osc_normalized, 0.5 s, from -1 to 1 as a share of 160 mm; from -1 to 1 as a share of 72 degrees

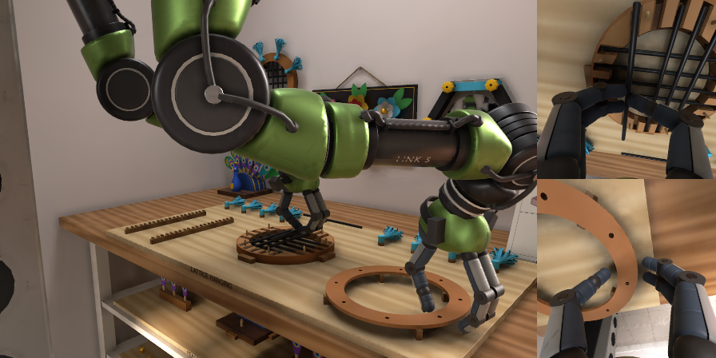R 364 -333 775, 0 0 -100, -17 -98 0, 43, tips 0 -31 145, 12 30 146, -12 30 146. L 467 7 792, 1 -9 -100, 1 100 -9, 2, tips 0 11 129, 12 -8 130, -12 -8 130. Base. Camera -182 -543 1048, 70 70 -17, 70 -71 -2

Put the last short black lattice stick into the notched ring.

[0.000, 0.000, 0.000, 0.000, 0.000, 0.000, 0.31, 0.000, 0.000, 0.000, 0.000, 0.000, 0.000, 0.000, 0.000, 0.000, -0.003, -0.003, -0.017, 0.000, 0.000, 0.000, 1.00, 0.000, 0.000, 0.000, 0.000, 0.000, 0.000, 0.000, 0.000, 0.000, 0.000, 0.000, 0.000]
